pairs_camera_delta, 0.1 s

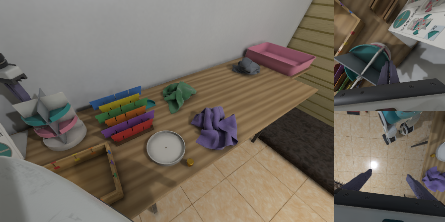R 368 176 166, 0 72 69, -45 -62 64, 128. L -574 -28 597, 1 73 69, -97 -15 17, 4. Base. Camera 586, 0 -72 -69

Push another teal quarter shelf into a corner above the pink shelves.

R: position x=+0 y=+0 z=+0 | L: position x=-1 y=-1 z=+1 grip=+18 | base forward=+0 left=+0 turn_left=+0.0
